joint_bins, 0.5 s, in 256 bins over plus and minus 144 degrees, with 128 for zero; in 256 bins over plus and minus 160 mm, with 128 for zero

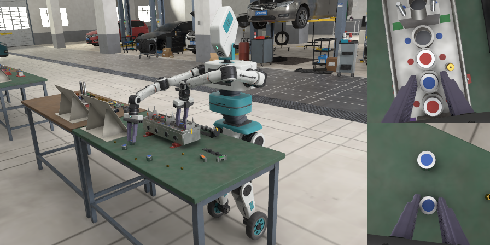R joints 77 31 -85 50 82 -67 5, 669 -287 34, 24 6 -97, 25 -97 0, 34. L joints 106 8 -109 93 109 -60 -12, 415 -80 134, -1 -24 -97, -100 1 1, 45. Torso joints 385. Base. Camera 1667 1447 763, -61 -73 -30, -76 65 -5

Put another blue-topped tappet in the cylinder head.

131 132 130 134 129 123 124 0 128 130 130 123 130 125 125 91 128 128 128 128
